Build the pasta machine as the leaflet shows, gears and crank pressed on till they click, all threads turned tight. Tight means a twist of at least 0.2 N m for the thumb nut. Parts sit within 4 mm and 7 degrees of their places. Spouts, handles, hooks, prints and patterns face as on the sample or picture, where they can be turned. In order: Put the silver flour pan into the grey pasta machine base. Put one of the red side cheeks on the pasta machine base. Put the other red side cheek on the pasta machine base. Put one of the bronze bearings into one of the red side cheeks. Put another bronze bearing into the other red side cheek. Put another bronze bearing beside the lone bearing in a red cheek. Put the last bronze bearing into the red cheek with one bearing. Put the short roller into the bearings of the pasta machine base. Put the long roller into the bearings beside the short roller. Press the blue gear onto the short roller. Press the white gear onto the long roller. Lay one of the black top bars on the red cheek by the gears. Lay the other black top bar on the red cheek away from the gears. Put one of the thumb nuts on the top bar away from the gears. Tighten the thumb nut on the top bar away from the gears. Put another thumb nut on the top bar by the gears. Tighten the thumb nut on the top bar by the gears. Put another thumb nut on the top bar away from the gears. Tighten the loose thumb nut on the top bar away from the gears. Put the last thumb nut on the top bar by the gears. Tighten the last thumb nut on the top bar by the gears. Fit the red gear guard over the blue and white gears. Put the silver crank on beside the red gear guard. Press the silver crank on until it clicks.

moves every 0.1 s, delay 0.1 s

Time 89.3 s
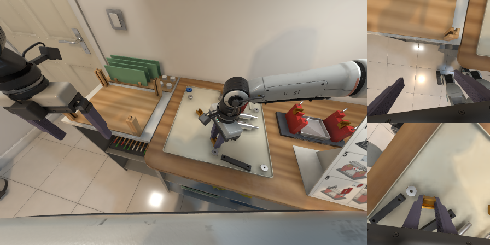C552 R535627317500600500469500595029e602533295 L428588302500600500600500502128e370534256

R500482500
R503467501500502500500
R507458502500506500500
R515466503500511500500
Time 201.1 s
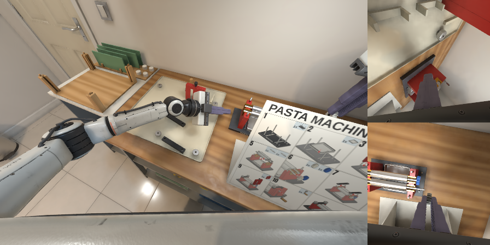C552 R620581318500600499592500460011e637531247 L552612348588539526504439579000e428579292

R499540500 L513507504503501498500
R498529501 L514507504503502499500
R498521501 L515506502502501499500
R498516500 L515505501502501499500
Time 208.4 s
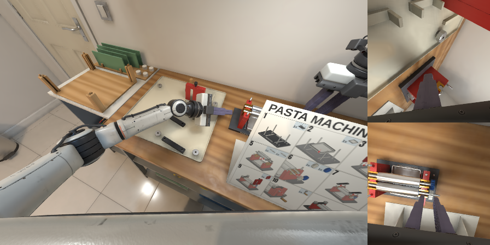C552 R608590323499600501592502461023e635531253 L553615350589539525507435576000e431582291

R454483499499486499500e490484520 L452491481496500513500
R448498499500484499500 L452491480496500513500
R446507498500483500500 L451491480496501513500
R447512498500483501500 L451490481496501513500
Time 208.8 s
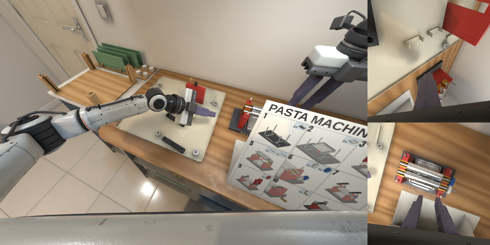C552 R592581323500600501597500478031e631525261 L534612343581554523517440578000e412570291

R447514499500483501500 L451490481496501513500e469473492
R447513499500483501500 L451490480496501513500e471472491
R447513499500484500500 L451490480496500513500
R447513499500484500500e471494532 L450490480496500514500
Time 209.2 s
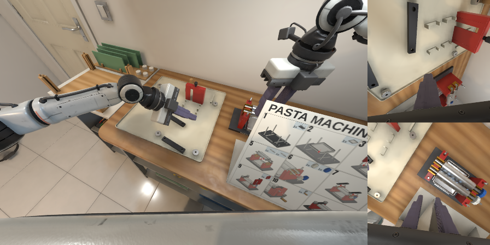C552 R565587322500600501600500507031e623523274 L510607334567571519529450582000e397559287

R447513499500483501500e468494531 L450489481495501514500
R447513499500483501500 L450489481495501513500
R448513499500484501500 L450490480496501513500
R447513499500484501500 L450490480496501514500
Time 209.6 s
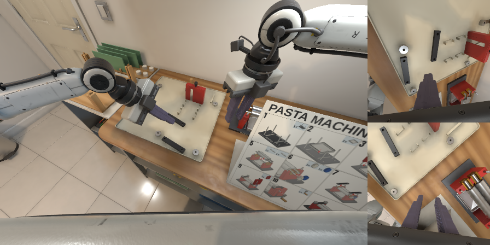C552 R541593322500600500595500532031e609521288 L488602326552584515538462584000e386550281

R447513499501483500500 L450489480496500514500
R448513499501483500500 L450488481496500513500
R447513499500484501500e453505519 L450488481496501513500
R447513499500484501500e454505515 L450488480495501514500
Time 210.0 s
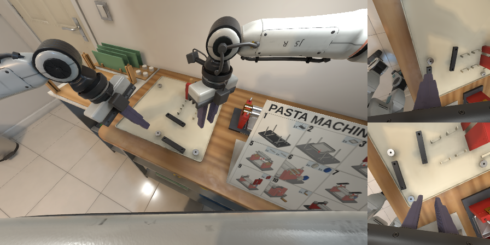C552 R518599321500600500583499555031e590523300 L466597317534593510544474586000e378543272

R448513499501483501500 L449488480495500514500
R448513499501483501500 L449488480496500513500
R449514499500484500500 L451488481496501513500e490489480
R454516499500486500500 L455488483496501512500
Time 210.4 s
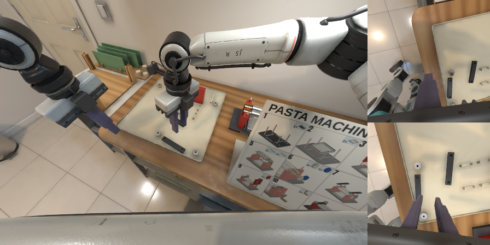C552 R498604321500600500569500572031e568527305 L446593309518598505547487587000e372539262

R471518500501491501500 L466491487497500509500
R488517501501496501500 L478495491498500506500
R498511501 L490497496498500504500
L497499499
